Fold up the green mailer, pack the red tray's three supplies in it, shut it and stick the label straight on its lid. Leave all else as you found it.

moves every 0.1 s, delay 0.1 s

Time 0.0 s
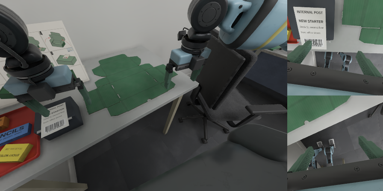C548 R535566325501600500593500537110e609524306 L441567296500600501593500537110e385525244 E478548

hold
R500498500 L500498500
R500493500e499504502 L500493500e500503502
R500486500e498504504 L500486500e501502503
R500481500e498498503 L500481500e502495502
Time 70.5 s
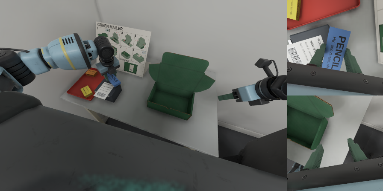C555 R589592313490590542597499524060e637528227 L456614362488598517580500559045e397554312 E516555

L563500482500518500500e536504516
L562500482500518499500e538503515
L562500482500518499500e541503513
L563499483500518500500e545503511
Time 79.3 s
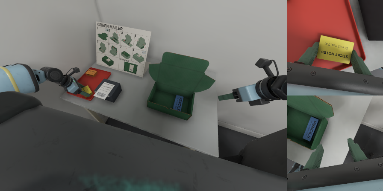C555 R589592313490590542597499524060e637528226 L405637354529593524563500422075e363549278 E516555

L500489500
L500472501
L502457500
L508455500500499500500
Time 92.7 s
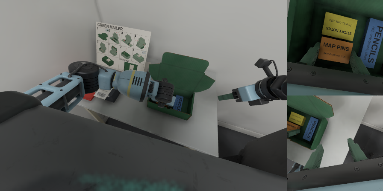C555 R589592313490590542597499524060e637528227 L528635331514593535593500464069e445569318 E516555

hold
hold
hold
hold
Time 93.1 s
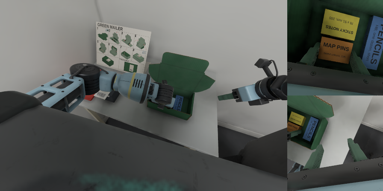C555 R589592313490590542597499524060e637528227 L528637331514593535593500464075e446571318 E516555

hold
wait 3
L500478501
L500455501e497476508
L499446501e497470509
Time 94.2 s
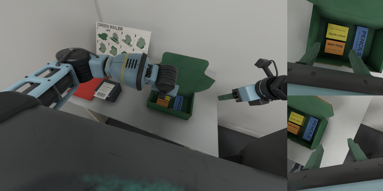C555 R589592313490590542597499524060e637528227 L525612332515593535592500461064e440557322 E516555

L461477522501517499500
L459480523501518499500
L459480522501518499500e449485490
L461481521501518499500
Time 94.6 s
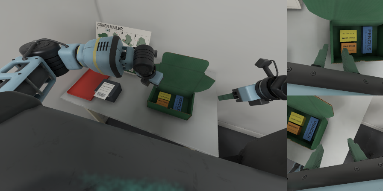C555 R589592313490590542597499524060e637528227 L507600342526592531578499437034e414549320 E516555

R500500502500499500474 L465482521501517499500
R498498510500490500500 L473486520502518497500
R497495519500480500500 L483490519502519494500
R496494523500475500500 L493495520502523492500
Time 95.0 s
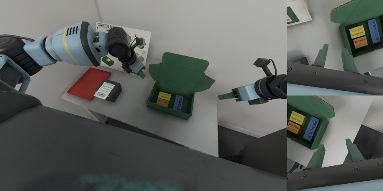C555 R589592316486590541594499534038e636528230 L494593351537590525558499419034e399547314 E516555

R496494523500475500500 L501497521502526489500
R496495521500477500500 L507499520502528486500
R497495519500478499500 L511501519503528486500
R497495519500477499500e490500523 L513502518503528485500e519526505
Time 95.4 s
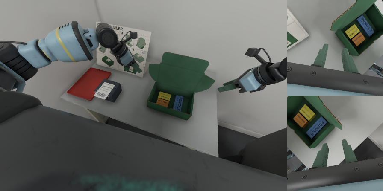C555 R587589325472590533576500565034e633530238 L495592360558581508522494403034e399553313 E516555

R497495521500476500500e487501527 L514503517502529484500
R498495520500477500500 L512504516502527486500
R498496518500479499500 L511502515503524487500
R498496516500481499500 L510501512502521488500
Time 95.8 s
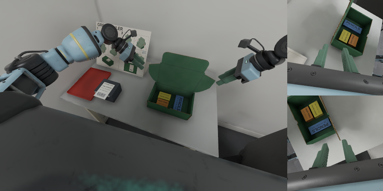C555 R586587333463590521549500587034e627530249 L500592367573566483480496402034e413562317 E516555

R499498509500489500500 L506502506501513493500
R500499503
L499500500501500500500
hold
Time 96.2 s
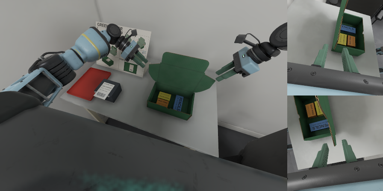C555 R585586337460590515537500593034e625531253 L502593369575560471464500407034e421563319 E516555

hold
L500500501
L500500501
hold
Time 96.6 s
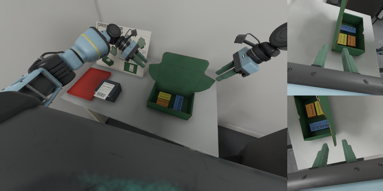C555 R585586337460590516537500593034e625531253 L502593369575560472465500406034e420563319 E516555

hold
hold
R495510501 L509506498
R489519502 L517512495500501500500
R488523503 L520516493
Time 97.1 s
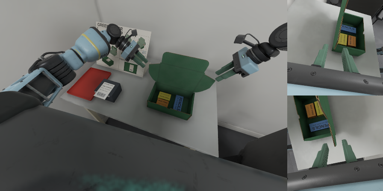C555 R584587337460590516537500593034e625532254 L504594369575560472465501406034e422563319 E516555

R490520503501501500500e497504505 L518514494
R491517502 L515512495
R493513502 L511509496501500500500
R496509501 L506505497
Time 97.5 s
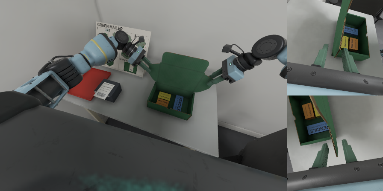C555 R580596338460590517538500593034e623535256 L511600367575560471464500407034e426566319 E516555

L502502499
hold
R501500500500500499466 L500500500500500500466
hold
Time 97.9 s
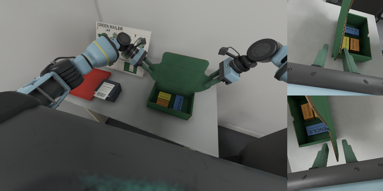C555 R579598338461590517538499593034e623536257 L513601366575560472464501407034e427567319 E516555

hold
hold
hold
hold
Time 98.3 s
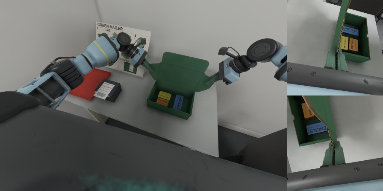C555 R579598338461591516538499593003e623536257 L513601366575560472464501407002e427567319 E516555

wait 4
R500499500 L499500499
hold
hold
hold
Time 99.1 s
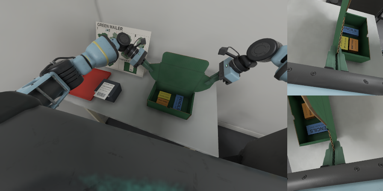C555 R579598338461591516538500593002e623536257 L513601366575560472464501407002e426567318 E516555

R500499498500508501500 L499501498499492500500
R498499496500516501500 L499500496499484500500e468503493
R496498495501520501500 L498500494500480500500
R496498495501522501500 L498500493500478500500
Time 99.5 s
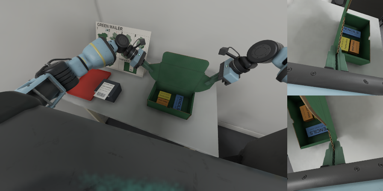C555 R578598338463591520548500588002e624535255 L513601365577560481475501403002e420568317 E516555

R496499495501523501500 L499501492500477501500
R495498496500523501500e502484493 L499501493499477501500
R495498496500522501500 L500501493499478501500
R494499497500521501500 L501501493499479501500
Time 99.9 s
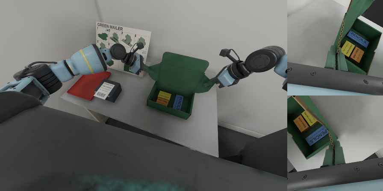C555 R577598336472591532574500567002e626530251 L512601362580560508509501400002e406568313 E516555

R494500497500521501500 L502501493499479501500e493501496
R494499497500521501500 L503501494499479501500e498511496
R493499498500523501500 L503501494499478501500
R492500498500525501500 L504502493499476501500
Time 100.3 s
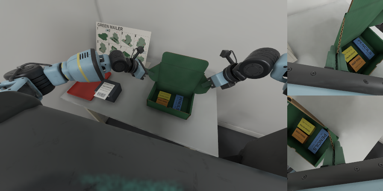C555 R575598334483591539592500540002e625525252 L513601359573560533540501408002e401568311 E516555

R491499499501527501500e488490512 L505501493500473500500
R491500499502527501500e486491514 L506501494501472500500
R490500498503527500500e485493515 L507502494502473499500
R490501497505527500500e483496517 L506503493504473498500
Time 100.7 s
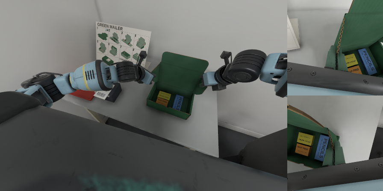C555 R572598333500590544600499501002e620520256 L515601356556559559572501431002e409577310 E516555

R489503496507525500500 L505504491507475496500
R490506493511521499500 L503506490510479494500
R490507490514514497500 L501508489514486493500
R491509487517506495500 L497510489517493493500
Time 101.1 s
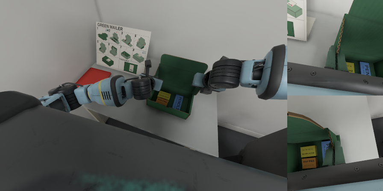C555 R567600331522582553592500462002e613522264 L517603352532546583593500464002e423592305 E516555

R492510486518501494500e494515510 L496511489519498493500e491518484
R493512486519500493500e493521512 L495512490520500493500e490515484
R494512488518499494500e496533510 L496512491519500494500e494515485
R494512490515499495500e499539506 L497511493516500495500e497513487
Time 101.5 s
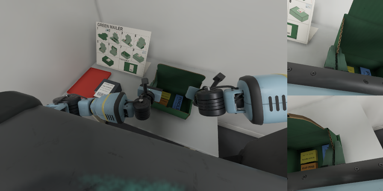C555 R565603326531564570591501459002e611527268 L516606348533521592594497467002e420597300 E516555

R496509493511499497500e500532503 L499509495512500497500
R497505496505499499500e500516501
R498502498501498500520e503505498 L500502501502501502500
R499501499499495498500e506502495 L498500502502506505500
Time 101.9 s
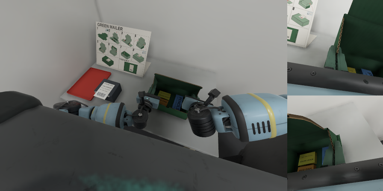C555 R564606323535550580591502459002e610539270 L515610345534503594594497466002e419601296 E516555

R498496492498494497500e510504491 L497500502503508506500
R493487479498497499500e510502492 L498500502502504504500
R493478475496495500540e512489489
R501473481492488497540e521469478
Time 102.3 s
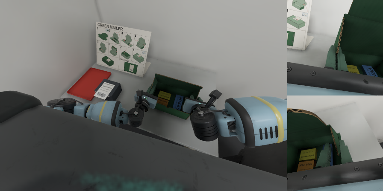C555 R562603317530551580594499466029e614538266 L514610346542504591591504458002e414598297 E516555

R510472489487480494540
R515473494484475493540
R516473497483474493535
R513475499483474493500
